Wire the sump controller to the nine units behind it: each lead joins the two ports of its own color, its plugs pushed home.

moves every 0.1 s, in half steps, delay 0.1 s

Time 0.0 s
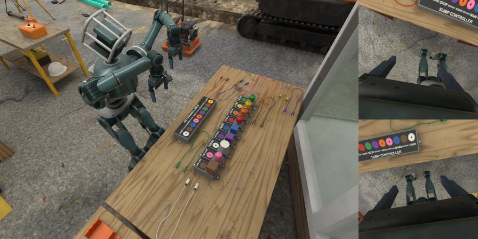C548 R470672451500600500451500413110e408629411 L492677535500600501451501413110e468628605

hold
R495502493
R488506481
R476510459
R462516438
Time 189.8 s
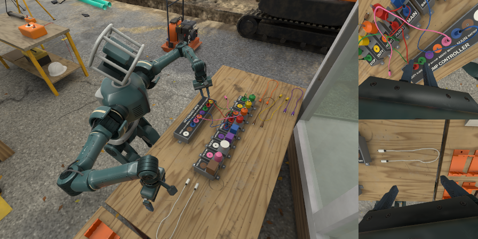C548 R473692324501600500468501405110e402662326 L540707481526596490403526499025e503665560

L602520585555494510500e536490445
L600530585555492514500e537490437
L594542582552490517500
L587560573550488519500
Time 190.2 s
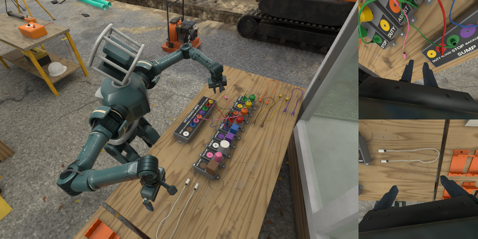C548 R473692324501600500468501405110e402662326 L561712499517594530402517504025e510662549

L574574562544488519500
L559578550536490518500
L544568539527492513500
L530550525515494508500
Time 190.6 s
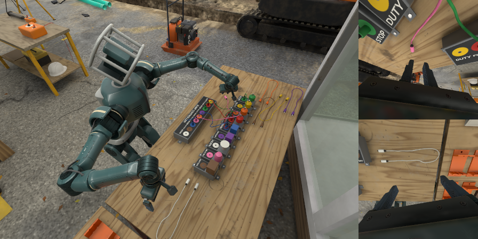C548 R473692324501600500468501405110e402662326 L576727511500582557400502498025e518668531

L517530514
L507514507502500500500
L502504502502500498500
hold
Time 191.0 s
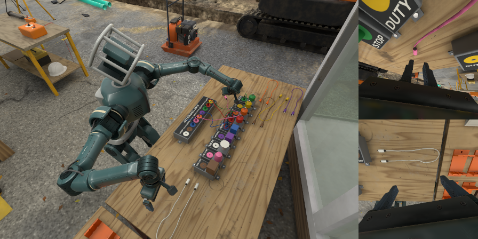C548 R473692324501600500468501405110e402662326 L579732514497579561400500496025e520673524

hold
L505514513500502500507
L510532523500506500500
L512550535500508500500
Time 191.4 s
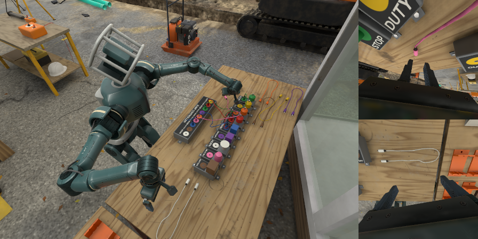C548 R473692324501600501468501405110e402662326 L580734515498579562400500497032e520674524

L514556540500508500500
L511546531
L504528517
L501512506
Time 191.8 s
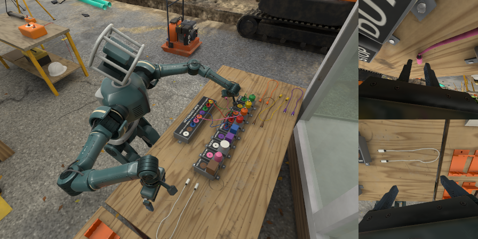C548 R473692324501600500468501405110e402662326 L582744522500579562400500501032e520679527

hold
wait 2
L500502500
L498506498
L498508498500502500500e500498500
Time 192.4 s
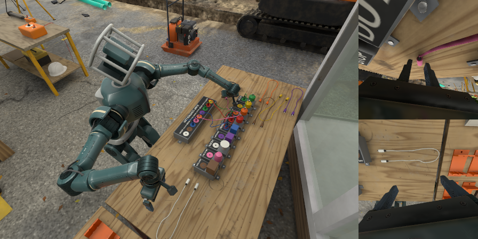C548 R473692324501600500468501405110e402662326 L582745522501579561400500501032e520680527

L500508498e498496500
L500508500e500502498
L500508500e503504494
L500510500
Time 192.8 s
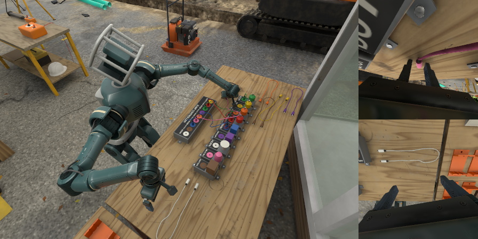C548 R473692324501600501468501405110e402662326 L582747522501579561400500502032e520680526

L500510500
L500500500
hold
hold
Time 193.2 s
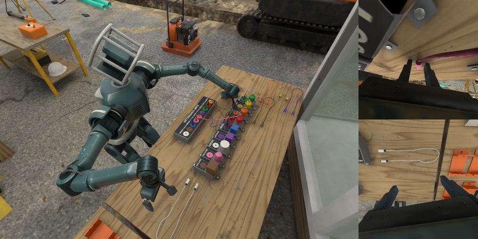C548 R472692324501600501468501405110e401662326 L582747522502579562400500502032e520680526

hold
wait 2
L498500502500500500468
L496498502
hold
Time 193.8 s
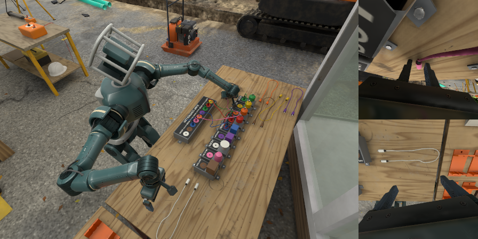C548 R473692324501600501468501405110e401662326 L582747522501579561400500502032e520680526

hold
hold
hold
hold
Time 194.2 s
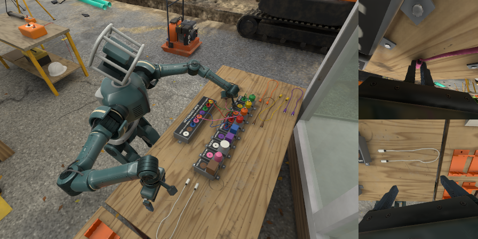C548 R473692324501600500468501405110e401662326 L581747522501579561400500502013e520680527

L498486498498498498500
L498466496494496495500
L497436492485490492500
L495412485475482487500
